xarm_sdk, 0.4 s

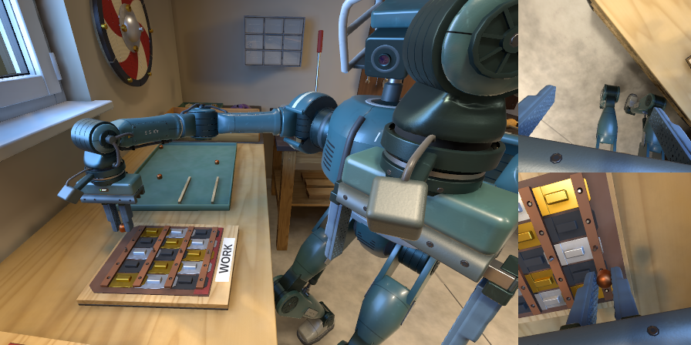R 595 -233 82, -1 0 -100, 80 -60 -1, 17. L 415 243 250, 0 0 -100, 0 -100 0, 110. Base. Camera 613 307 455, -52 -72 -46, -82 58 2
right.set_servo_cartesian([594.7, -233.4, 82.5, -179.6, 0.1, 53.4])
right.set_gripper_position(130)
left.set_servo_cartesian([414.7, 243.1, 250.3, 180.0, 0.0, 0.0])
left.set_gripper_position(850)
base.move(0.0, 0.0, 0.0)

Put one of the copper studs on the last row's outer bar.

right.set_servo_cartesian([603.0, -209.6, 59.8, -179.7, -0.1, 53.4])
right.set_gripper_position(0)
left.set_servo_cartesian([414.7, 242.9, 250.3, 179.9, 0.0, 0.1])
base.move(-0.1, -0.1, 0.0)
